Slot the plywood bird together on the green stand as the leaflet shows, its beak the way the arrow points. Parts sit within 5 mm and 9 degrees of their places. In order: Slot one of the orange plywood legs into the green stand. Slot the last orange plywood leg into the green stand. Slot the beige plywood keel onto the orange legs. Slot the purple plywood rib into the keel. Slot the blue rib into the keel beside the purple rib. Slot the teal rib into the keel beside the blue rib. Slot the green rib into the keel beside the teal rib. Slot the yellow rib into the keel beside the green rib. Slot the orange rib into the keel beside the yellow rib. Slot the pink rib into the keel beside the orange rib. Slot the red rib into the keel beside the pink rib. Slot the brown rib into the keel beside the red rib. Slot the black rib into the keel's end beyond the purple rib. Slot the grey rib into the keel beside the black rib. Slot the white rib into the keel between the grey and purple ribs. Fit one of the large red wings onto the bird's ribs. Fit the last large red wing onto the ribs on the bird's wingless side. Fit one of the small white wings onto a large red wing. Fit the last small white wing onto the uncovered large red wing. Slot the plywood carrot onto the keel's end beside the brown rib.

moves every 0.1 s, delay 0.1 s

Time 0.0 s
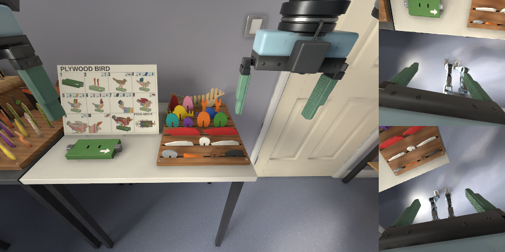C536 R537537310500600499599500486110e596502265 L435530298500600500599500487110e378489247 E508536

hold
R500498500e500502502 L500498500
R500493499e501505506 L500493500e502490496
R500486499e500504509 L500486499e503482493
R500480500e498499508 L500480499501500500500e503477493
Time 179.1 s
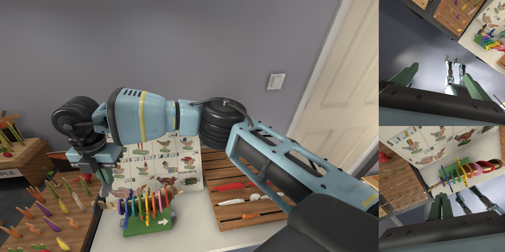C532 R438594321500600500600500501005e514544323 L399537252500600500588501548110e387493176 E472532

R483523504500491501500
R492523503500496501500
R497518502
R499511500
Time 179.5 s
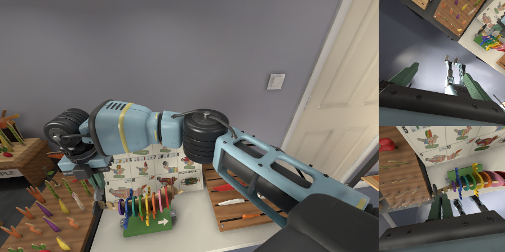C532 R430603323500600500599500515005e507549317 L399537252500600500588500548110e388493176 E472532

R500507500
R501504500
R501502500
R500501500
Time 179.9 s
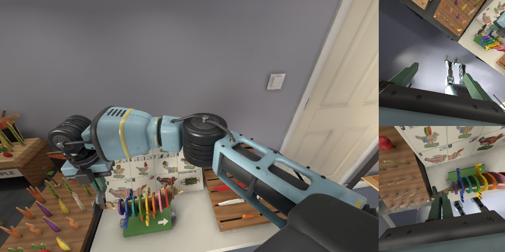C532 R430606323500600500599500515005e506551317 L399537252500600500588500548110e387493176 E472532

hold
hold
hold
R500506500
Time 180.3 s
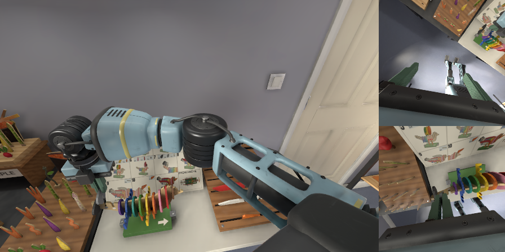C532 R429607323500600500599500515005e506551317 L399537252500600500588500548110e387493176 E472532

R500512500
R500515500
R499515500
R500513500
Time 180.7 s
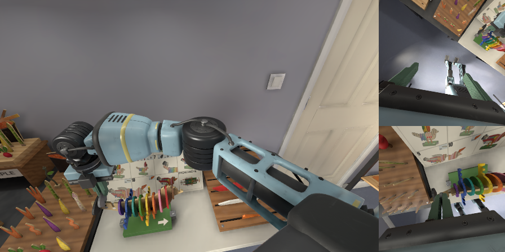C532 R429612323500600500599500515005e506553317 L399537252500600500588500548110e387493176 E472532

R500510500
R500508501
R500509500
R500508500
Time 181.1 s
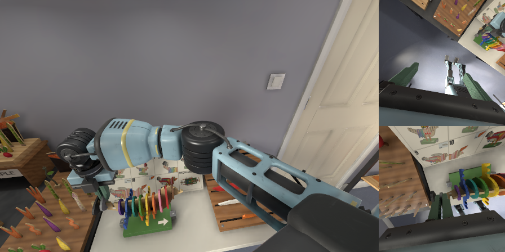C532 R429616323500600500599500515005e506556317 L399537252500600500588500548110e387493176 E472532

R500507499
R500506499500499500500
R500505499
R500503500
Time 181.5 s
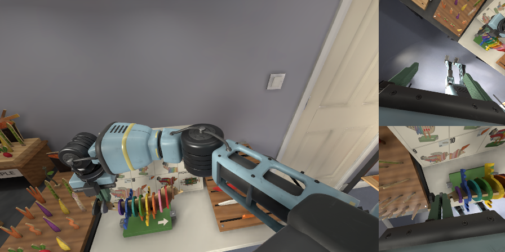C532 R429619323500600500599500516005e506557317 L399537252500600500588500548110e387493176 E472532

hold
R500501500
hold
hold
hold
